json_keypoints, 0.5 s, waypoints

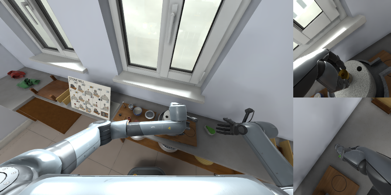R 406 -455 180, 50 64 -58, 1 -68 -73, 9, tips 71 87 86, 30 109 119, 6 116 126, -18 110 120. L 459 -187 207, 0 -1 -100, -97 26 -1, 25, tips 17 -25 124, 25 -67 125, 6 -66 124, -14 -43 56. Base. Head 0 50. Camera 126 0 782, 64 0 -77, 0 -100 0
{"right": {"points": [346.2, -531.9, 250.0, 405.9, -445.2, 190.6, 406.3, -465.0, 169.2], "thumb": [70.6, 87.2, 85.7], "index": [29.5, 109.5, 119.1], "middle": [5.6, 116.2, 126.2], "ring": [-18.3, 109.7, 120.5]}, "left": {"points": [458.5, -185.6, 327.2, 437.3, -180.7, 207.0, 480.7, -192.3, 207.3], "thumb": [16.8, -24.6, 123.6], "index": [25.3, -66.6, 124.5], "middle": [5.6, -65.6, 124.4], "ring": [-13.6, -42.7, 56.1]}, "base": [0.0, 0.0, 0.000], "head": [0.002, 0.873]}

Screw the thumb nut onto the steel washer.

{"right": {"points": [346.7, -531.7, 250.1, 406.4, -444.9, 190.7, 406.7, -464.8, 169.2], "thumb": [70.8, 87.1, 85.7], "index": [29.4, 108.9, 119.2], "middle": [5.6, 116.4, 126.1], "ring": [-18.2, 109.7, 120.5]}, "left": {"points": [459.2, -185.5, 328.0, 445.0, -182.5, 207.9, 474.2, -190.3, 208.1], "thumb": [17.7, -35.5, 121.5], "index": [25.3, -60.5, 123.0], "middle": [5.6, -61.4, 123.1], "ring": [-13.4, -42.3, 56.2]}, "head": [0.005, 0.872]}
